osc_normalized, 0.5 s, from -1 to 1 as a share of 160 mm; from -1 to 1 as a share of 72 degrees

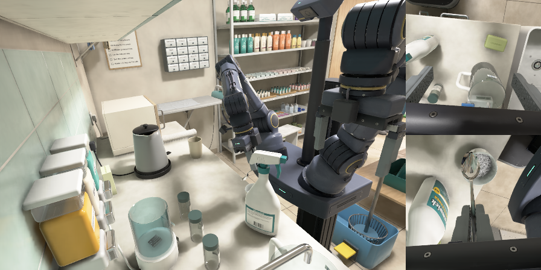R 347 89 152, -15 28 -95, -89 -46 1, 6. L 358 383 332, 0 0 -100, 0 100 0, 110. Camera 751 599 547, -36 -85 -39, -90 42 -7

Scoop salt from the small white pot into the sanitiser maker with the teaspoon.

[-0.156, 0.106, -0.194, 0.196, 0.102, 0.028, 0.99, 0.002, 0.000, 0.000, 0.000, 0.000, 0.000, -1.00]
